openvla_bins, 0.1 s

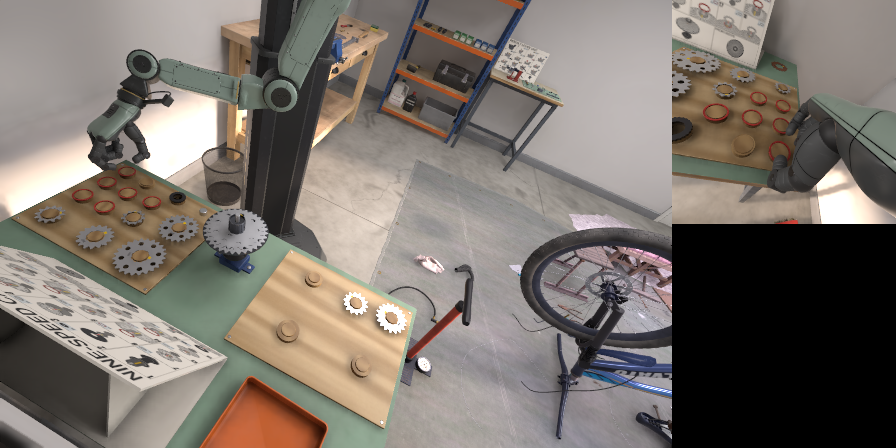R -566 -154 833, -11 80 59, -58 43 -69, 25, tips 22 26 128, 22 87 130, 8 53 90, -13 48 80. Base. Camera 637, 26 -68 -68

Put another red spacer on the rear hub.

127 131 132 129 128 128 55 128 128 128 128 128 128 128 128 128 128 128 128 128 128 128
